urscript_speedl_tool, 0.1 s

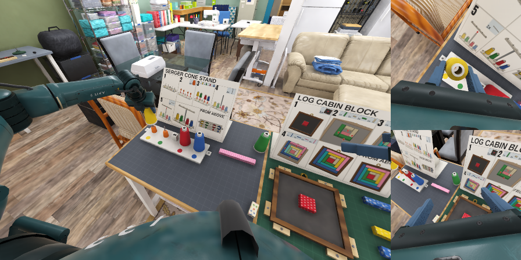R 389 243 211, -17 65 74, 97 0 23, 110. L -225 413 562, 2 90 44, 100 0 -5, 45. Base. Head 12 44. Camera 568, 0 70 72, 100 0 0

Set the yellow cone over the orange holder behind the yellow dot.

speedl(in_tool([0.000, 0.000, 0.000, 0.00, 0.00, 0.00]), a=5) # right
rq_move(0) # right
speedl(in_tool([-0.050, 0.005, 0.104, 0.00, 0.00, 0.00]), a=5) # left
rq_move(180) # left
set_base([0.000, 0.000, 0.00])
set_head([0.00, 0.00])
